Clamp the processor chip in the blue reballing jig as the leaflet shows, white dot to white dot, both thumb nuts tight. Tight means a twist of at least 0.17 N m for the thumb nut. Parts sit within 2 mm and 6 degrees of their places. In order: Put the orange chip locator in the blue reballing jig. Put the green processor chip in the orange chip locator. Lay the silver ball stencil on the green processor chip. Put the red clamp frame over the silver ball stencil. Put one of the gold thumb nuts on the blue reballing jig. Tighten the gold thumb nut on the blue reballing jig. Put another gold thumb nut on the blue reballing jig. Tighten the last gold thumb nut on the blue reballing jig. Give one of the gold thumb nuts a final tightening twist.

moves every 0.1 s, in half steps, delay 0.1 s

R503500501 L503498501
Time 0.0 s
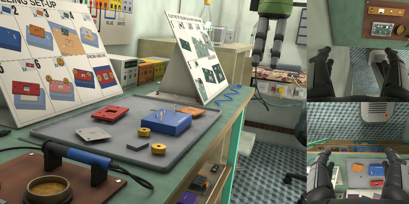C514 R566514426500600500463500407126t518426647i518574647m482574647r482426647e626478385 L465503274500600500537500593126t518574647i518426647m482426647r482574647e537468284

hold
Re495506503
hold
hold
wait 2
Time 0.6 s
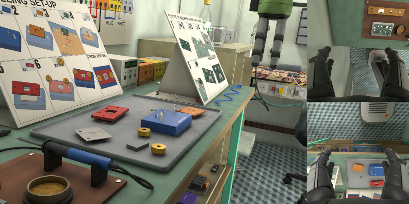C514 R566514426500600500463500407126t518426647i518574647m482574647r482426647e626479386 L465503274500600500537500593126t518574647i518426647m482426647r482574647e537468284

B503497500
B510489498
B520478496
B530467494
B536460493
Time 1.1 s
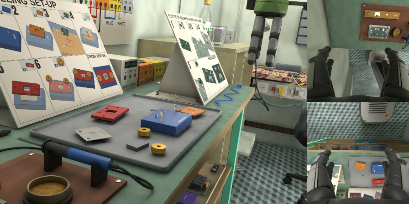C514 R565513432500600501462501407126t518426647i518574647m482574647r482426647e624479391 L463503281500600501538499593126t518574647i518426647m482426647r482574647e534468290

B539457493
R498502505 B538458493
B533464494
B524473495
B514484497
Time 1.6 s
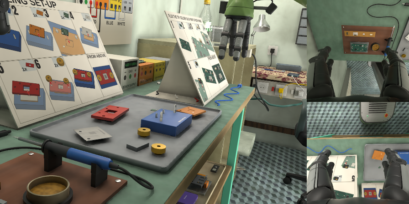C514 R556515464500600499460500408126t518426647i518574647m482574647r482426647e616478418 L451503315501600499540501592126t518574647i518426647m482426647r482574647e524468319

hold
hold
hold
hold
hold
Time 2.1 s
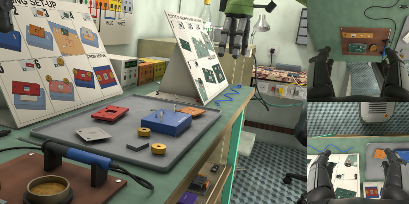C514 R557514464500600500460500408126t518426647i518574647m482574647r482426647e615478423 L451503316500600500540500592126t518574647i518426647m482426647r482574647e522468324

hold
hold
hold
hold
hold
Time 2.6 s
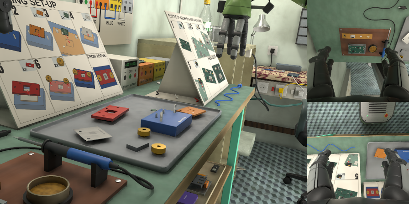C514 R556514466500600500460500408126t518426647i518574647m482574647r482426647e614479423 L450503317500600500540500592126t518574647i518426647m482426647r482574647e522468324

hold
hold
hold
hold
hold
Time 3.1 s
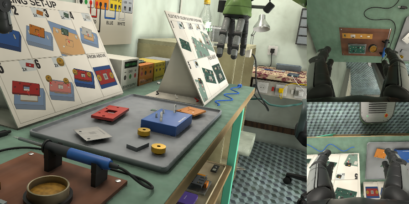C514 R556514466500600500460500408126t518426647i518574647m482574647r482426647e614479423 L450503317500600500540500592126t518574647i518426647m482426647r482574647e522468324

hold
hold
hold
hold
R489516488500480500500t500502500i500498500m500498500r500502500 L506506515500520500500t500498500i500502500m500502500r500498500
R475534475500458500500t500508500i500492500m500492500r500508500e499508498 L512518530500542500500t500492500i500508500m500508500r500492500
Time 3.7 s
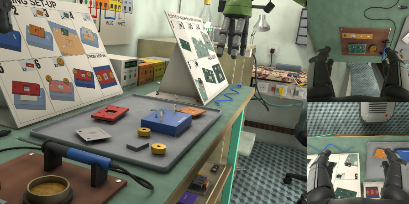C514 R556514465500600500461500408126t518426647i518574647m482574647r482426647e614479423 L450503317500600500541500591126t518574647i518426647m482426647r482574647e522468325

R460554463500436500500t500512500i500488500m500488500r500512500e497510499 L518528547500564500500t500488500i500512500m500512500r500488500
R449566452498422501500t500511500i500489500m500489500r500511500e491514500 L523534556500580500500t500489500i500511500m500511500r500489500
R443572444499412503500t500508500i500489500m500489500r500511500 L524540562500588500500t500492500i500511500m500511500r500489500
R440572444499408503500t500505500i500489500m500489500r500511500 L523540565500592500500t500495500i500511500m500511500r500489500
R439560442499408503500t500505500i500489500m500489500r500511500 L523540565500592500500t500495500i500511500m500511500r500489500
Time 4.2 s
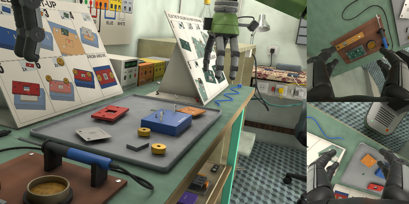C514 R545529455501600500517500401102t518441647i518559647m482559647r482441647e612482423 L454511329500600500585500553103t518559647i518441647m482441647r482559647e527472330

R443544444499412503500t500506500i500489500m500489500r500511500 L524542562500592500500t500494500i500511500m500511500r500489500
R452526453499424503500t500507499i500489495m500489495r500511495 L525542564502592499500t500493500i500511500m500511500r500489500
R466514466499444503500t500508500i500489491m500489491r500511491 L525540564502590499500t500492500i500511500m500511500r500489500
R482506480499470503500t500509499i500489486m500489486r500511486 L525540564502592499500t500492500i500512500m500512500r500488500
R496500493499490503500t500509495i500496493m500496493r500504493 L525540564501592502500t500491500i500512500m500512500r500489500
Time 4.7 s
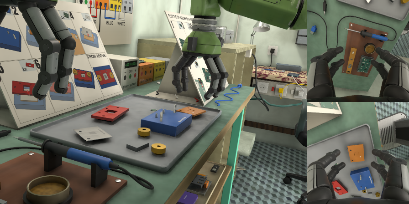C514 R531539442501600500577499437073t518451647i518540642m482540642r482460642e605484424 L460522346501600500596499472075t518549647i518458647m482458647r482542647e534478336

Rt500509491i500497494m500497494r500503494 L525540564501592502500t500491500i500505500m500505500r500495500
Rt500508489 L523540565500592500500t500491500i500504500m500504500r500496500
Rt500504494 L522540563500592500500t500493500i500501500m500501500r500499500
Rt500503495 L522538563502592499500t500497499i500508498m500508498r500492498
Rt500503499i500499500m500499500r500501500 L525530564502592499500t500498500i500501500m500501500r500498500
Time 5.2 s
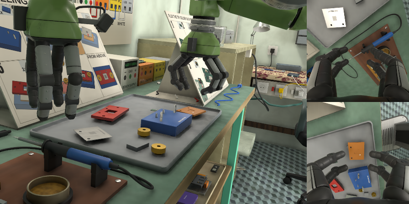C514 R530539441500600500580500440052t518465635i518533632m482533632r482467632e605484424 L466533362500600499542499409051t518536647i518468647m482468647r482532647e539481342

Rt500502502i500495499m500495499r500505499 L523516565501592502500t500498500i500502500m500502500r500498500
Rt500501499i500501500m500501500r500499500 L524510562501592502500t500493499i500507499m500507499r500493499
Rt500500497i500501500m500501500r500499500e498502501 L524506562502592499500t500499500i500499500m500499500r500501500e504488520
L524506562502590499500t500499500e502488521
Ri500501500m500501500r500499500e498502501 L520504558501584502500e501488522
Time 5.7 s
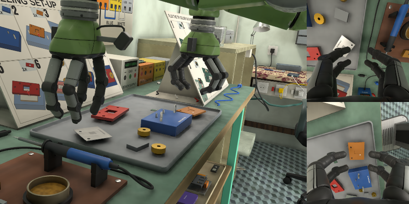C514 R530539441500600500580500440049t518467633i518532632m482532632r482468632e605484424 L472538381501600500453500412041t518531646i518473646m482473646r482527646e542479348

L518504547501570502500
L514500534502550499500
R502500499 L509500518502526499500i500499500m500499500r500501500
hold
hold
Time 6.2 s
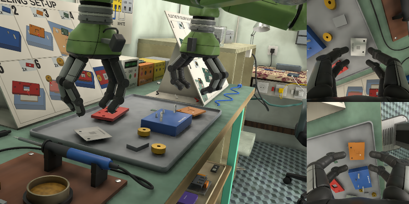C514 R530540442500600500580500440050t518467632i518533632m482533632r482467632e605484424 L475539390500600500418500443045t518531646i518470646m482470646r482530646e542478351

L501498497500500500500
hold
hold
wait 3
R504498498
L504498498
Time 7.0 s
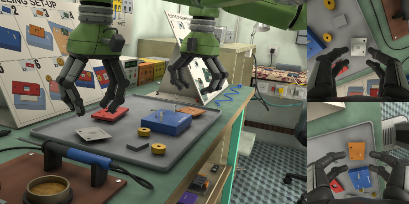C514 R530540442500600500580500440050t518467632i518533632m482533632r482467632e605484424 L475539390500600500418500443045t518531646i518470646m482470646r482530646e542478351

hold
hold
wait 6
R499522503
R496544505
R497554504501500502500
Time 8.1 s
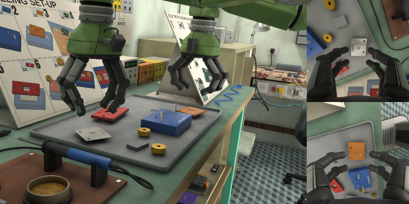C514 R530541442500600500580500440050t518467632i518533632m482533632r482467632e605485424 L476539390500600500418500443045t518531646i518470646m482470646r482530646e542478351

R498550501
R502540499
R502524499
R502510499
R502502499
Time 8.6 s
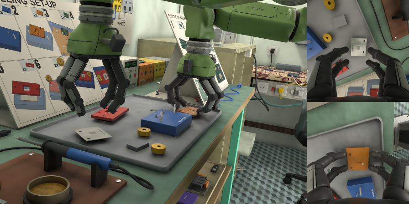C514 R529553442500600500580500440050t518467632i518533632m482533632r482467632e605488424 L476539390500600500418500443045t518531646i518470646m482470646r482530646e542478351

hold
hold
Rt500505499i500495499m500495499r500505499
hold
Rt500500499
Rt500501500i500498499m500498499r500502499
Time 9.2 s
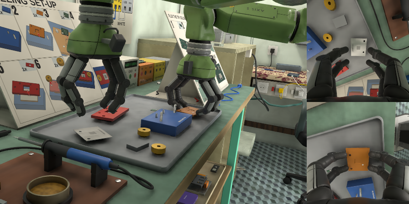C514 R529553442500600500580500440045t518470631i518531631m482531631r482470631e605488424 L476539390500600500418500443045t518531646i518470646m482470646r482530646e542478351

Rt500502500i500496499m500496499r500503499
Rr500504499
R502494499
R503482501
R503464501t500503499i500495499m500495499
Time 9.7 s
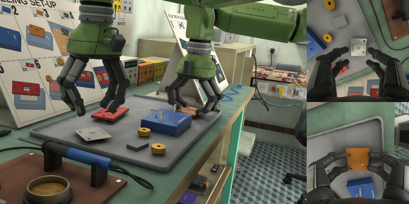C514 R529553442500600500580500440045t518469632i518530631m482530631r482470631e605488424 L476539390500600500418500443045t518531646i518470646m482470646r482530646e542478351

R502446499i500494498m500494498r500505498
R495436487500496500500t500504498r500506498
R482438467500492500500t500505498i500493497m500493497r500507497
R467454443499488498500i500492497m500492497r500508497
R454476423499484498500t500506498i500491497m500491497r500509497 L500498500
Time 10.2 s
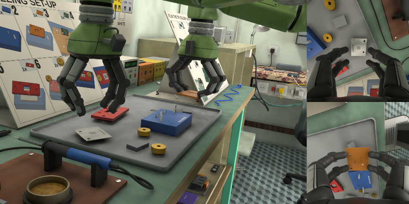C514 R528540439499600500582501442045t518469632i518530631m482530631r482470631e604485424 L476539390500600500418500443045t518531646i518470646m482470646r482530646e542478351

R451496413499480498500t500507498i500490497m500490497r500510497
R452506415500480500500t500507497i500489496m500489496r500511496
R457510425498482501500
R469510442498488501500t500509496i500487495m500487495r500513495
R482508462498492501500
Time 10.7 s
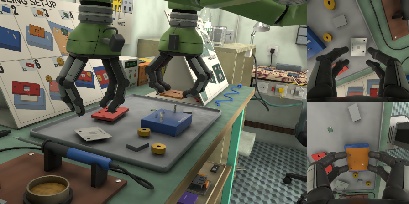C514 R515538419500600500590500456044t518469632i518530631m482530631r482470631e592483420 L475539390501600500418500443045t518531646i518470646m482470646r482530646e542478351

Ri500486495m500486495r500514495
R501500497
hold
hold
hold
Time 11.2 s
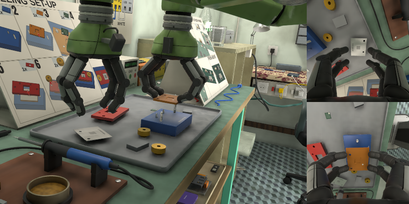C514 R513539414500600500591500460044t518469632i518530631m482530631r482470631e590483419 L475539390500600500418500443045t518531646i518470646m482470646r482530646e542478351

hold
hold
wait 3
R502518499
R503536501501500502500
R503538501
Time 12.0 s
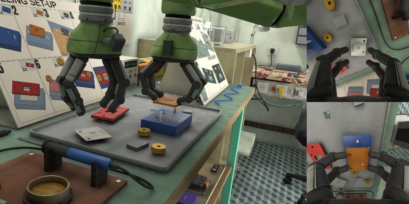C514 R513542414500600500591500459044t518469632i518530631m482530631r482470631e590483419 L475539390500600500418500443045t518531646i518470646m482470646r482530646e542478351

R500528500
R502522499
R503518501
R503510501
hold
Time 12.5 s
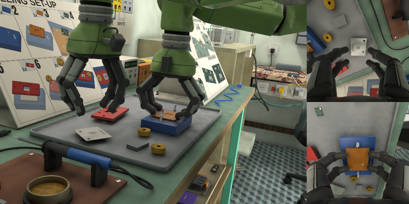C514 R513549414500600500591500459045t518469632i518530631m482530631r482470631e590485419 L475539390500600500418500443045t518531646i518470646m482470646r482530646e542478351

hold
Rt500505498i500492498m500493498r500507498
Rt500501500i500499500m500499500r500501500
Rt500499501i500501500m500501500r500499500
Rt500499502i500502500m500502500r500498500
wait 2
R502490499
R502472499
R501452506500492500500i500502501m500502501r500498501
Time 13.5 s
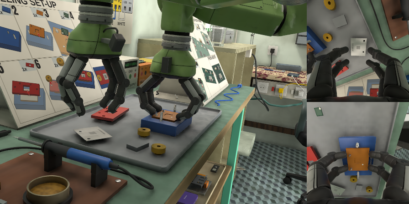C514 R513549414500600500591500459047t518468633i518532631m482532631r482468631e590485419 L475539390501600500418500443045t518531646i518470646m482470646r482530646e542478351

R500438516497478499500t500500498
R496446531495454496500i500501501m500501501r500499501
R495472546493430495500t500499499
R493492558490412494500
R493498563488406495500
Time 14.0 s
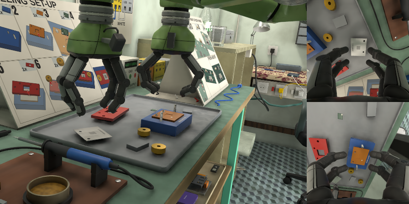C514 R512537420502600497599498490049t518468632i518533632m482533632r482467632e588481421 L476539390500600500418500443045t518531646i518470646m482470646r482530646e542478351

R492498561487406498500
R494500560487406500500
R493502558487408498500
R495508557491410496500
R495508550494422494500
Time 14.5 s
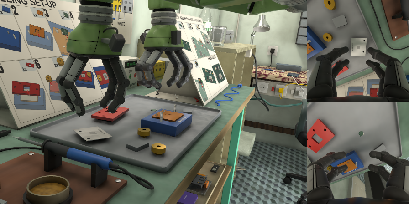C514 R510538436511599490573499568050t518467632i518533632m482533632r482467632e579474428 L475539390500600500418500443045t518531646i518470646m482470646r482530646e542478351

R496508539495438496500
R497504524498460496500
R500502509499482498500
hold
R504498498
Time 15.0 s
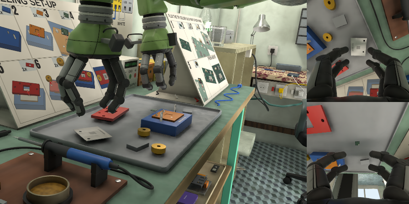C514 R509540445519598493534500594050t518467632i518533632m482533632r482467632e572469432 L475539390500600500418500443045t518531646i518470646m482470646r482530646e542478351

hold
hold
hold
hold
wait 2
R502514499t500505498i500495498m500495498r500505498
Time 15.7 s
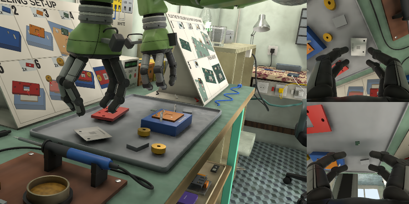C514 R509540445519598493534500594050t518467632i518533632m482533632r482467632e572469432 L475539390501600500418500443045t518531646i518470646m482470646r482530646e542478351

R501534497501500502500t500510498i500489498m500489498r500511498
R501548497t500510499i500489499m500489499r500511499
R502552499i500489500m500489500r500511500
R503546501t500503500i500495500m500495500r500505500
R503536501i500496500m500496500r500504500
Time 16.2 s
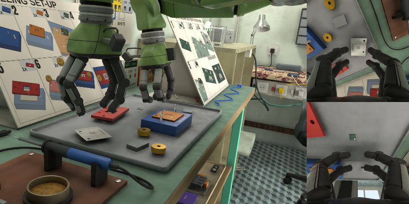C514 R509550445519598493534500594026t518478631i518520631m482520631r482480631e571472432 L475539390500600500418500443045t518531646i518470646m482470646r482530646e542478351

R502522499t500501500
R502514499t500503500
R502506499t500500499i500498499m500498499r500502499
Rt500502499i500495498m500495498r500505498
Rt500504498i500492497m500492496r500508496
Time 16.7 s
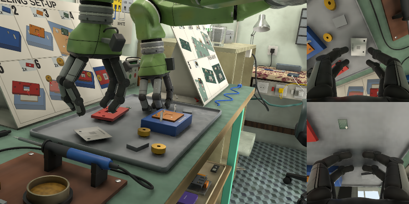C514 R509555445519598493534500594020t518480630i518517630m482517630r482483630e570473432 L475539390500600500418500443045t518531646i518470646m482470646r482530646e542478351

R502500499i500493497m500493497r500508497
R502496499t500500501i500504502m500504502r500496502
R502474499
R503470501
R503482501
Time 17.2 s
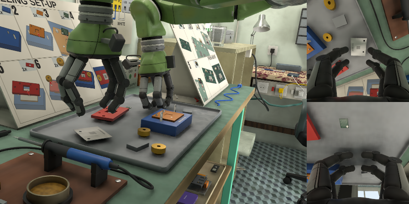C514 R508552445518598493534500594017t518482630i518516630m482516630r482484630e571473432 L475539390501600500418500443045t518531646i518470646m482470646r482530646e542478351

R504496498
hold
R502496499
R503480501
R503458501
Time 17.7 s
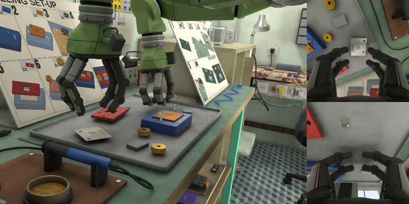C514 R509551445519598493534500594019t518482630i518517631m482517631r482483631e571473432 L475539390501600500418500443045t518531646i518470646m482470646r482530646e542478351

R493436499
R478430498
R450452500
R428484500499502498500
R429504499
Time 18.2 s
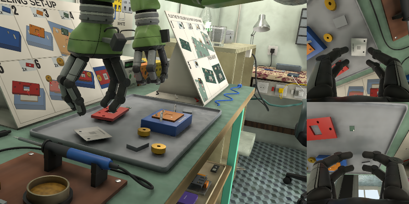C514 R502538445518598493534500594019t518482630i518517631m482517631r482483631e567467432 L476539390500600500418500443045t518531646i518470646m482470646r482530646e542478351

R448510501
R477508499
hold
R504498500
hold
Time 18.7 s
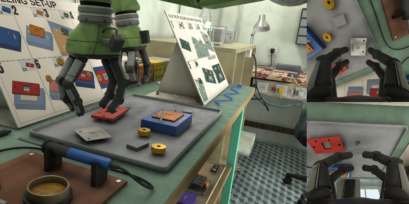C514 R492539445519598493535500594019t518482630i518517631m482517631r482483631e554460434 L475539390500600500418500443045t518531646i518470646m482470646r482530646e542478351

hold
hold
hold
hold
hold
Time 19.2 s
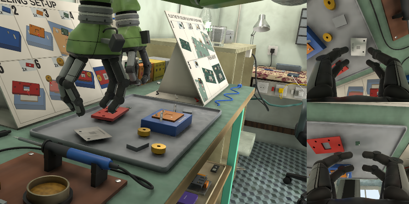C514 R492540445519598493535500594019t518482630i518517631m482517631r482483631e554460434 L475539390501600500418501443045t518531646i518470646m482470646r482530646e542478351

hold
R504514498
R504534498502502499500
R504548500
R502552499
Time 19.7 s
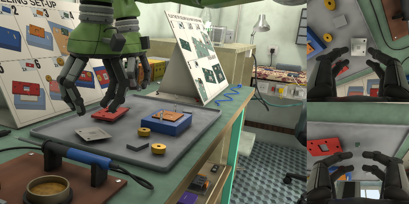C514 R492544445519598493535499594019t518482630i518517631m482517631r482483631e553461434 L476539390500600500418500443045t518531646i518470646m482470646r482530646e542478351

R502546499
R502532499
R504520500
R504514500
R504508500
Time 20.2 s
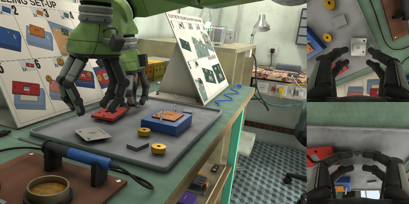C514 R492554445520598493535499594019t518482630i518517631m482517631r482483631e549460435 L475539390500600500418500443045t518531646i518470646m482470646r482530646e542478351

hold
Rt500500501
hold
Rt500503501i500498501m500497500r500503500
Rt500505501i500496501m500495500r500505500
R506500499500500500500i500496501m500495500r500505500
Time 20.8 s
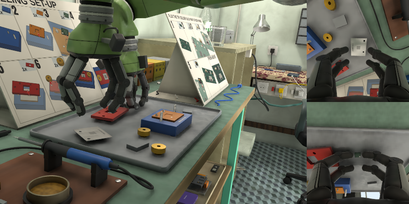C514 R492555445519598493536499593016t518484630i518516630m482516631r482484631e548459435 L475539390500600500418500443045t518531646i518470646m482470646r482530646e542478351

Rt500503500i500495500m500495500r500505500
Rt500503500i500495500m500495500r500505500
Rt500498500i500500501m500495500r500505500
Rm500495500r500505500
Rt500498500m500495500r500505500
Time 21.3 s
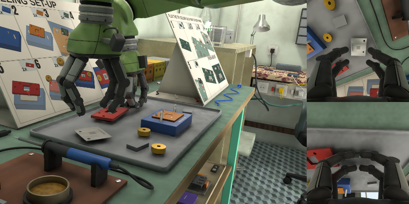C514 R491555445518598494536499593009t518488630i518512631m482509631r482491631e549460435 L475539390500600500418500443045t518531646i518470646m482470646r482530646e542478351

Rt500502500i500497499m500498498r500502498
Rt500505499i500494498m500496497r500504497
R508498498
R508490498
R506478499
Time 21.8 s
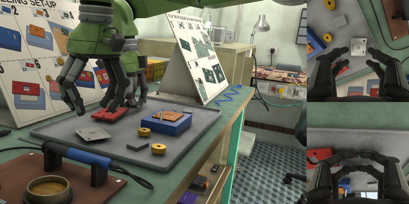C514 R492555445518598494536499593008t518488630i518512631m482506630r482494630e549460435 L475539390500600500418500443045t518531646i518470646m482470646r482530646e542478351

R504462500t500503498m500497498r500503498
R506448499t500502499i500495498m500498499r500502499
R510430493500508500500
R514420483500522500500t500503498i500495497
R527444461499552498500m500497498r500503498
